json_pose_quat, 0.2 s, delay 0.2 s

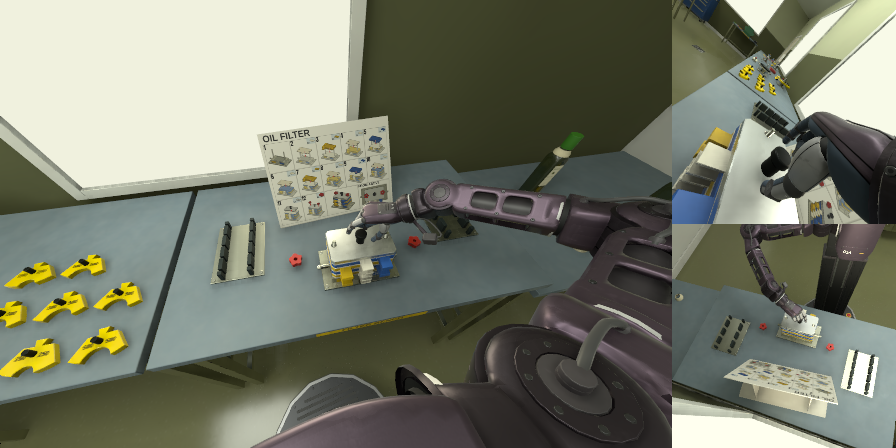R 420 -207 152, 17 30 -94, 41 85 35, 37, tips 13 6 104, 13 73 106, 5 37 62, -9 34 56, -18 32 50. Base. Head -20 50. Camera 123 -30 601, 60 -22 -77, -34 -94 0
{"arm": {"position": [0.420, -0.207, 0.152], "rotation": [0.051, 0.221, 0.959, 0.169], "gripper": 0.037, "thumb": [0.013, 0.006, 0.104], "index": [0.013, 0.073, 0.106], "middle": [0.005, 0.037, 0.062], "ring": [-0.009, 0.034, 0.056], "little": [-0.018, 0.032, 0.050]}, "base": [0.000, 0.000, 0.000], "head": [-0.351, 0.873]}

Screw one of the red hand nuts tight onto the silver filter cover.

{"arm": {"position": [0.447, -0.222, 0.175], "rotation": [0.036, 0.266, 0.952, 0.145], "thumb": [0.013, 0.005, 0.104], "index": [0.013, 0.074, 0.106], "middle": [0.005, 0.037, 0.061], "ring": [-0.009, 0.034, 0.055], "little": [-0.018, 0.033, 0.050]}}
